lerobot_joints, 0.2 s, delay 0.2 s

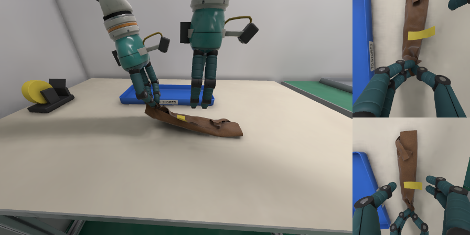R joints 108 19 -83 79 95 -81 -118, 444 104 111, 1 1 -100, -94 -34 -1, 62, tips 0 -40 146, 12 39 146, -12 39 147. L joints 69 79 -61 122 -95 68 -100, 417 221 79, 10 -23 -97, -93 -36 -2, 0, tips 0 7 143, 12 -1 141, -12 1 146. Torso joints 459. Base. Head 26 34. Camera 186 38 222, 74 36 -56, 43 -90 0
{"right_j1.pos": 108.2, "right_j2.pos": 18.8, "right_j3.pos": -83.2, "right_j4.pos": 78.5, "right_j5.pos": 95.1, "right_j6.pos": -80.8, "right_j7.pos": -118.0, "right_grip.pos": 49, "right_thumb_x.pos": 0.0, "right_thumb_y.pos": -40.1, "right_thumb_z.pos": 145.5, "right_index_x.pos": 11.5, "right_index_y.pos": 38.5, "right_index_z.pos": 146.5, "right_middle_x.pos": -11.5, "right_middle_y.pos": 38.7, "right_middle_z.pos": 146.5, "left_j1.pos": 69.1, "left_j2.pos": 78.9, "left_j3.pos": -61.0, "left_j4.pos": 122.3, "left_j5.pos": -94.6, "left_j6.pos": 67.5, "left_j7.pos": -99.6, "left_grip.pos": 0, "left_thumb_x.pos": 0.0, "left_thumb_y.pos": 7.4, "left_thumb_z.pos": 143.3, "left_index_x.pos": 11.5, "left_index_y.pos": -0.8, "left_index_z.pos": 140.9, "left_middle_x.pos": -11.5, "left_middle_y.pos": 0.8, "left_middle_z.pos": 145.9, "t1.pos": 458.5, "forward.pos": 0.0, "left.pos": 0.0, "turn_left.pos": 0.0, "pan.pos": 25.7, "tilt.pos": 34.4}

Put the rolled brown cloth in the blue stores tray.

{"right_j1.pos": 107.8, "right_j2.pos": 19.2, "right_j3.pos": -82.9, "right_j4.pos": 78.9, "right_j5.pos": 95.1, "right_j6.pos": -80.3, "right_j7.pos": -117.8, "right_grip.pos": 50, "right_thumb_x.pos": 0.0, "right_thumb_y.pos": -40.4, "right_thumb_z.pos": 145.5, "right_index_x.pos": 11.5, "right_index_y.pos": 39.7, "right_index_z.pos": 146.5, "right_middle_x.pos": -11.5, "right_middle_y.pos": 39.2, "right_middle_z.pos": 146.3, "left_j1.pos": 69.4, "left_j2.pos": 79.0, "left_j3.pos": -60.8, "left_j4.pos": 122.3, "left_j5.pos": -94.2, "left_j6.pos": 67.8, "left_j7.pos": -99.6, "left_grip.pos": 0, "left_thumb_x.pos": 0.0, "left_thumb_y.pos": -12.5, "left_thumb_z.pos": 131.3, "left_index_x.pos": 11.5, "left_index_y.pos": 4.1, "left_index_z.pos": 138.0, "left_middle_x.pos": -11.5, "left_middle_y.pos": 20.9, "left_middle_z.pos": 133.9, "t1.pos": 458.6, "forward.pos": 0.0, "left.pos": 0.0, "turn_left.pos": 0.0, "pan.pos": 25.7, "tilt.pos": 34.4}
